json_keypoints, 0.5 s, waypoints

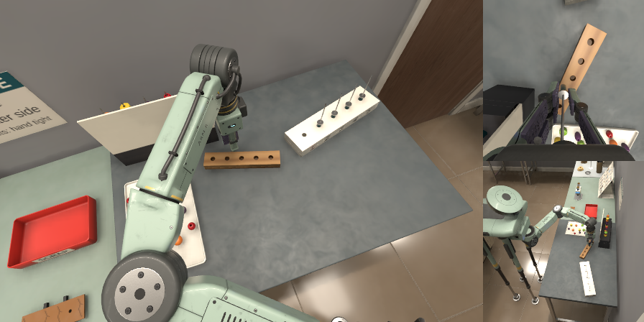R 740 79 950, 0 1 -100, -100 -4 0, 16. Base. Camera 382 125 1486, 48 -8 -88, -34 -94 -10
{"arm": {"points": [739.8, 78.4, 1069.9, 758.1, 79.8, 950.0, 722.1, 78.5, 949.9]}, "base": [0.0, 0.0, 0.000]}

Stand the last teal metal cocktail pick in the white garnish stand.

{"arm": {"points": [719.2, -83.8, 1077.5, 735.6, -80.7, 957.6, 704.0, -87.1, 957.4]}, "base": [-0.1, 0.1, 0.000]}
